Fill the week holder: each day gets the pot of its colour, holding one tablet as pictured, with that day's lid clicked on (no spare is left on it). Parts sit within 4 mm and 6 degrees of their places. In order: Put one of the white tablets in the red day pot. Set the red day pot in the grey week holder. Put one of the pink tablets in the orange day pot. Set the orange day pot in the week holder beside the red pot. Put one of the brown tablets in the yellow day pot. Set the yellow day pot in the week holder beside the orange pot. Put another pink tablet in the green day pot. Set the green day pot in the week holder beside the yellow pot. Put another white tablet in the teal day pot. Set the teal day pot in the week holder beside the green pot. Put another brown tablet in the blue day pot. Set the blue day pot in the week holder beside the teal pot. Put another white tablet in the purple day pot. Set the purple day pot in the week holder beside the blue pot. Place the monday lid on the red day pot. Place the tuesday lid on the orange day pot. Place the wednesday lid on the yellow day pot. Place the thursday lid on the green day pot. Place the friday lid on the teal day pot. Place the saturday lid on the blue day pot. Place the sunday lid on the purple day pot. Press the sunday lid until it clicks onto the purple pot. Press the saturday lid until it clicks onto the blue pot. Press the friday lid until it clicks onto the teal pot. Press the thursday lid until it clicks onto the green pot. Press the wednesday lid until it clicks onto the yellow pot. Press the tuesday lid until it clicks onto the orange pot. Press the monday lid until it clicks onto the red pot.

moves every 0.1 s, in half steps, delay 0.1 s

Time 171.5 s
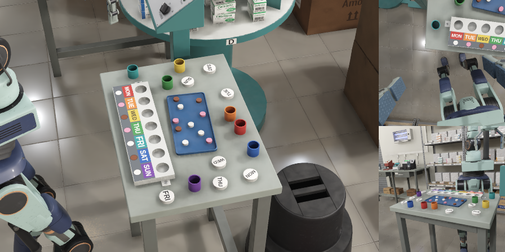C545 R435761628500600501558500418138e377658571

hold
B500499495
B501498482
B503497466
B504495451
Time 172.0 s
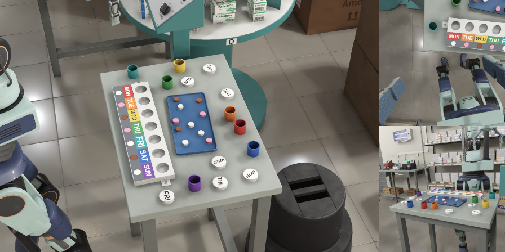C545 R438761625500600501555500416138e377658571

B505493439
B505492433
B505493434
B505494438
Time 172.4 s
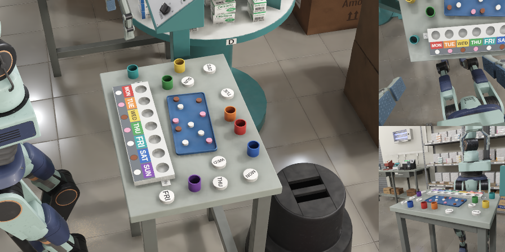C545 R453761609500600501539501408138e382658567

B504494445
B503496460
B502497476
hold
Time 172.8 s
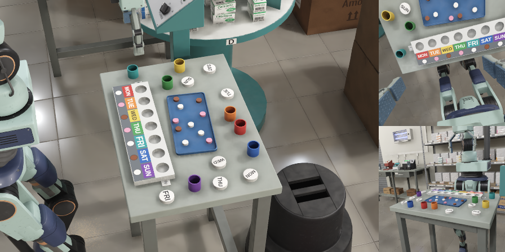C545 R462761594500600501525501403138e386658562

hold
hold
hold
hold
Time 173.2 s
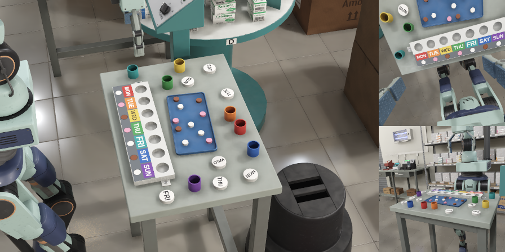C545 R462761594500600501524500403138e387658562

R515518493500504500460
R530538486500510500460
R548560478500516500460
R558572474500518500460
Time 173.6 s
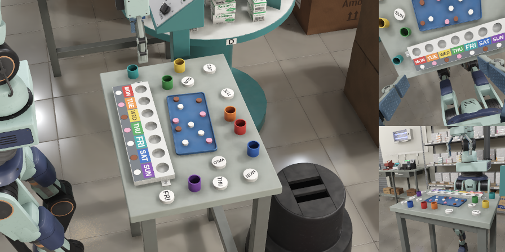C545 R466767592500600501519500402120e390659564

R563580468500520500460
R565580470500520498460
R563578470500520498460
R563580470500522498460
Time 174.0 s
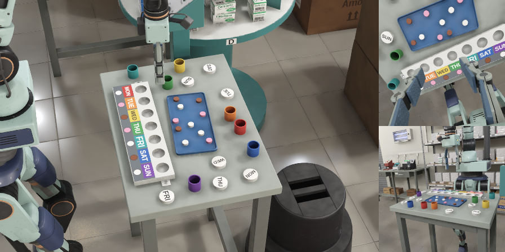C545 R480784586500600500505500400063e406664572

R563582470500522498500
R563582470500520498500
R561580471500520498500
R559582471500520498500
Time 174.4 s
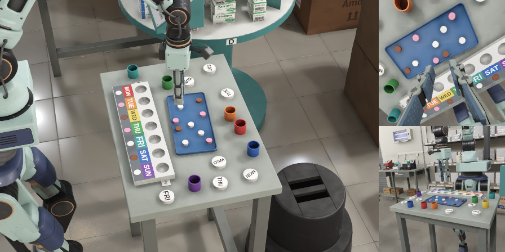C545 R493801579499600500489500401030e424674578

R556582474500520498500
R550578477500518498500
R537560484500514498500
R523542491500510498500
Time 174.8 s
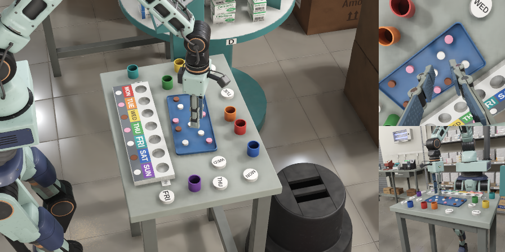C545 R505819574499600500475500403030e440687579

R509520496
R502506500
hold
hold
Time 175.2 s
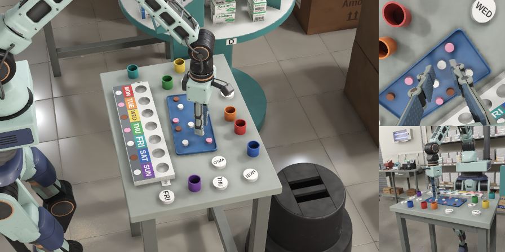C545 R507823573500600500472500404030e444692579

hold
R500508500
R500518500
R500522500
R500520500
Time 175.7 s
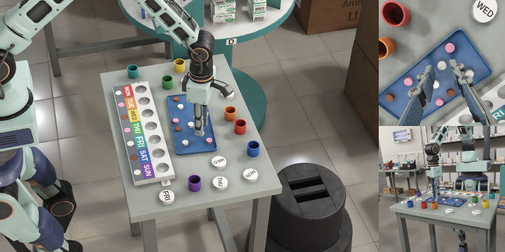C545 R507824573500600500472500404030e444693579

R500514500
hold
hold
R500498500500500500485
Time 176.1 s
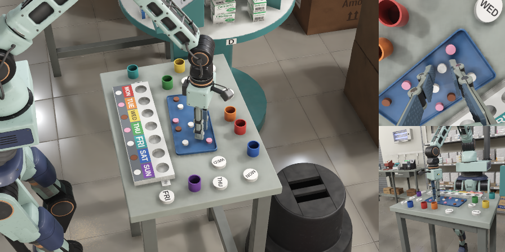C545 R507827573500600500472500404030e446694579

hold
hold
hold
hold
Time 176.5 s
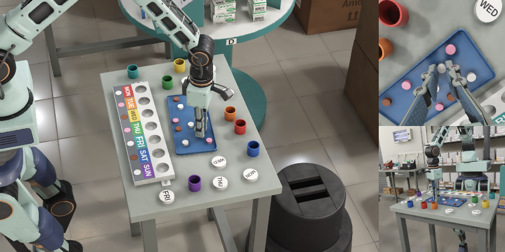C545 R507827573500600500472500404016e446694579

hold
R502486500
R510472500500498500500
R534462505500494500500
R559464508500490500500
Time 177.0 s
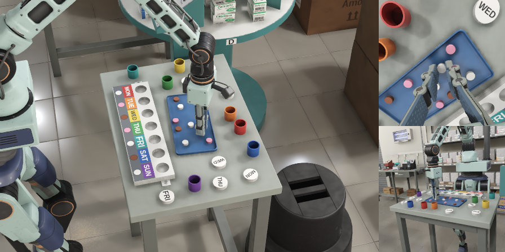C545 R508824573500600500472500404016e445693579

R577472508500486500500
R586478509500486500500
R584490509500486500500
R573500509502488500500
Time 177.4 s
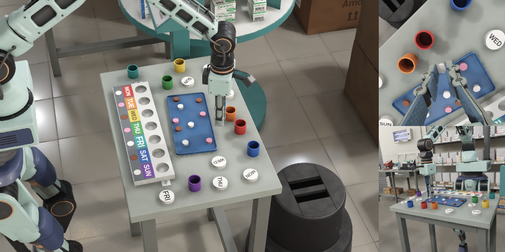C545 R523817575500600500481500402016e450699578

R553510507502492498500
R531516504500494498500
R513512501
hold
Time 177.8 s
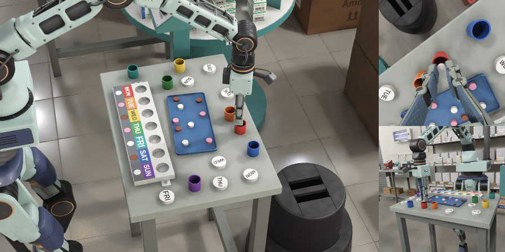C545 R535819576499600500488500401016e456710576

R502500500502500498500
hold
R500500500500500500532
hold
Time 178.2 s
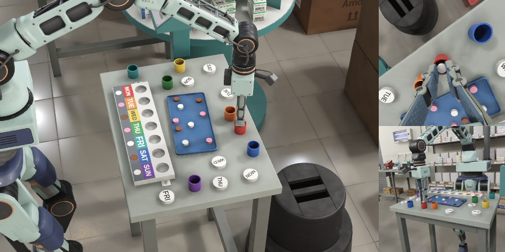C545 R535820576500600501488501401016e456710576

hold
hold
hold
hold
